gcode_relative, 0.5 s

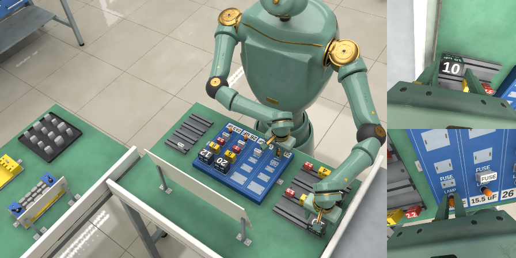R 377 146 54, -1 -1 -100, -6 -100 1, 13. L 583 398 77, -1 0 -100, -6 -100 0, 68. Base. Camera 1229 506 1333, -47 -44 -76, -57 81 -12

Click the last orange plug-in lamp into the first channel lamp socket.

T1 G91 G1 X0.5 Y0.5 Z-11.3 A0.0 B0.0 C0.0 S0.0
T2 G91 G1 X0.0 Y0.1 Z-12.1
